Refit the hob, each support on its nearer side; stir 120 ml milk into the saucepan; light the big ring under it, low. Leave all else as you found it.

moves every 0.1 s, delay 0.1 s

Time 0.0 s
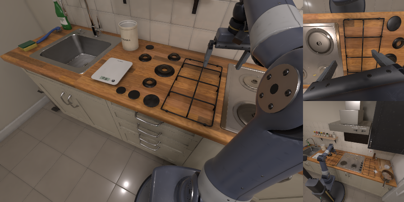C551 R566576357500600500401500513110e547525276 E508551

hold
R500498499
R500493499e500494500
R500487500e500486500
R500482500e500480500
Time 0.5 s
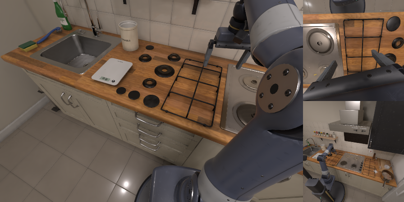C551 R566575357500600500401500513110e547525276 E508551

R501478499e500479500
R501472499e500479500
R500474499e500479500
R500478500e500480500
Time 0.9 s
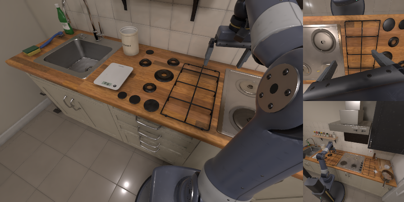C551 R566574357500600500401500513110e547525276 E508551

R500481500e500480500
R501481499e500480500
R501480499e500480500
R500479499e500479500
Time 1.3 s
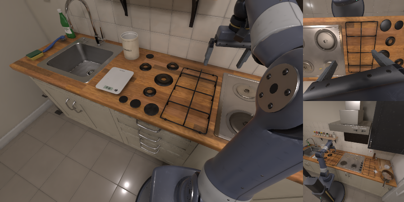C551 R566574357500600500401500513110e547526276 E508551

R500481499e500480500
R500480500e500480500
R501480500e500480500
R500479499e500479500
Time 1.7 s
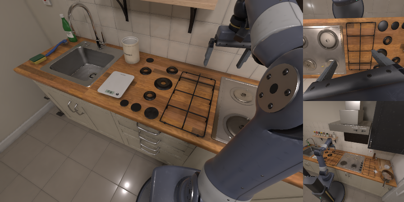C551 R566574357500600500401500513110e547525276 E508551

R500479499e500479500
R500481499e500479500
R501485500e500479499
R501490500e500486500
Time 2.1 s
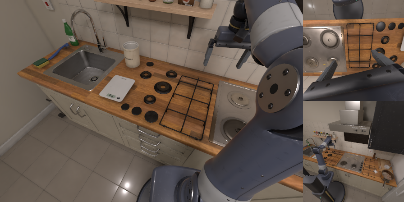C551 R566576357500600500401500513110e547525276 E508551

hold
hold
hold
R500499499
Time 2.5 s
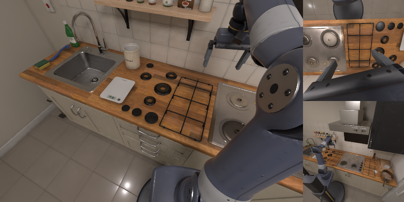C551 R566576357500600500401500513110e547525276 E508551

hold
B500502498
B500511490
B500525476
B500540462
B501550452
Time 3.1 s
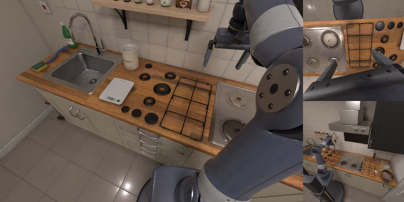C551 R566576357500600500401500513110e544525276 E508551

B501555448
B501556446
B501551452
B501541461
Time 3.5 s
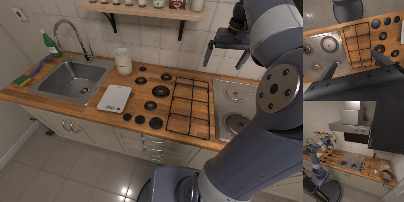C551 R566576357500600500401500513110e545525276 E508551

B500528473
B500513486
hold
hold
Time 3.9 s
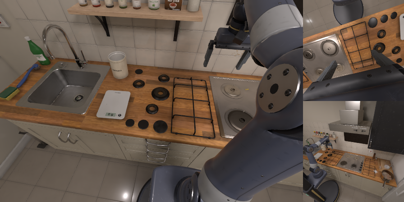C551 R567576357500600500401500513110e548525276 E508551

hold
hold
hold
hold
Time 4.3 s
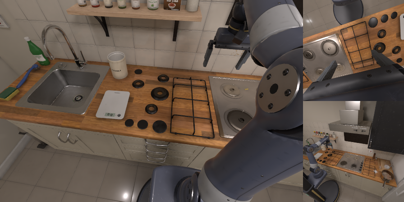C551 R566576357500600500401500513110e547525276 E508551

E499500
E486501
E461502
E437503
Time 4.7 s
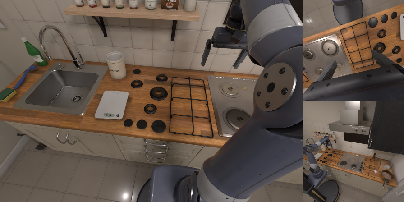C551 R559576360500600500400500507110e544525279 E505551

E430503
E446502
hold
hold
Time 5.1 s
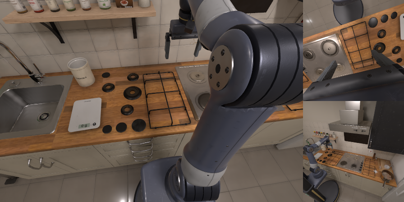C551 R526576371500600500402500483110e532525288 E491552

hold
hold
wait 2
R493508502500499500460
R485518506500498500460
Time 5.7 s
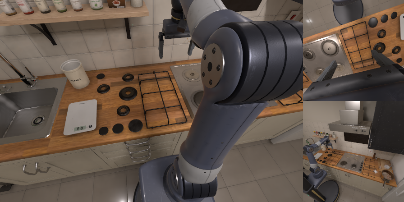C551 R524576372500600500402500481110e531525289 E490552

R476529510500496500460
R470536513500495500460
R465542515500495500460
R463545515501495501460
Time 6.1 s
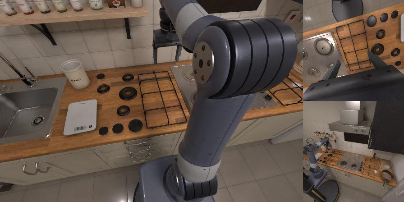C551 R513590376501600499403500475078e527527296 E490552

R461546515501495501460
R462545515500494500460
R462545516500494500460
R462544516501494501460
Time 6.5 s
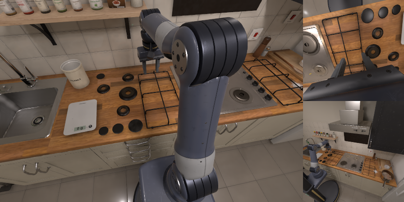C551 R495610383501600499406500467042e520532308 E490552

R463544515501494501463
R463545515501495501500
R463545515500495501500
R463544515500494500500
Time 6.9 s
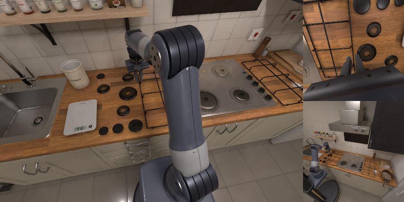C551 R478631390500600500409500459006e509543321 E490552

R466541514501495500500
R469537513501496501500
R477528510501496501500
R485518506
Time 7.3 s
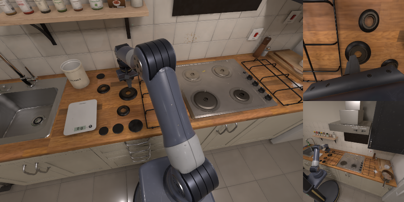C551 R464648397500600500412500452000e499555331 E490552

R493508502
hold
hold
hold
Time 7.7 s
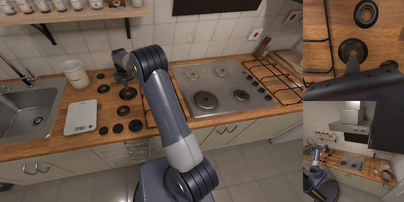C551 R461652398500600500413500451000e498557332 E490552

hold
hold
R502498499
R503498499
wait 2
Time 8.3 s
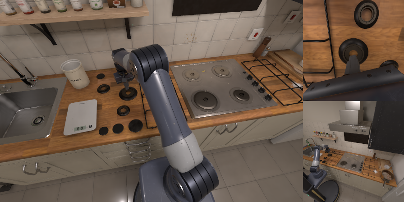C551 R461651398500600500413500451000e498557332 E490552

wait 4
R500506502
R500514505
R500518505
R501517504
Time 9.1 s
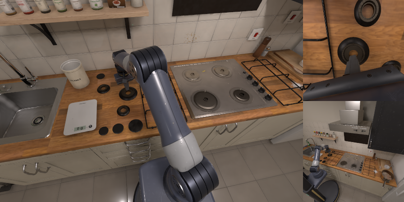C551 R461657400500600500413500451000e497560334 E490552

R501514502
R501512500
R501511499
R501510499
